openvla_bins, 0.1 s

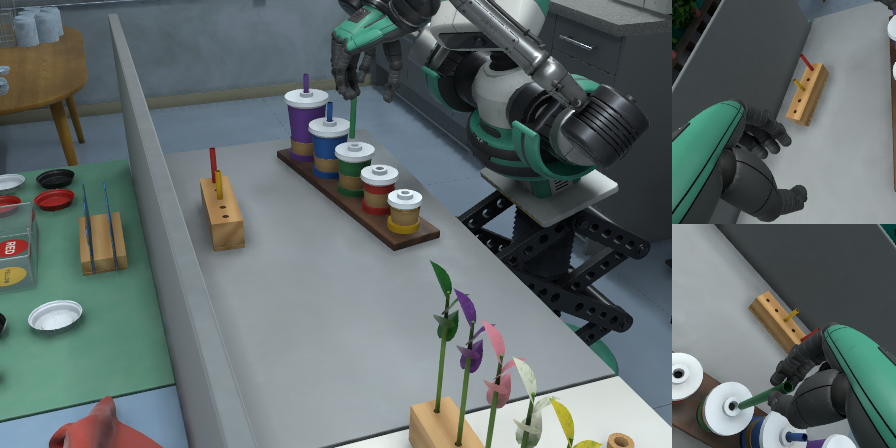R 41 -297 1477, 0 88 48, -84 27 -48, 5, tips 15 37 124, 21 56 125, 4 57 124, -12 52 122, -27 54 110. L 58 -218 1201, 0 88 47, 90 21 -39, 44, tips 15 -17 124, 21 -76 126, 4 -76 125, -12 -77 122, -28 -79 110. Base. Camera 1495, 0 -88 -48

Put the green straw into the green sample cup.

130 129 127 128 128 128 0 128 128 128 128 128 128 128 128 128 128 128 128 128 128 128 128 128 128 128 128 128 116 128 128 128 128 128 128 128 128 128 128 128 128 128 128 128 128 128 128
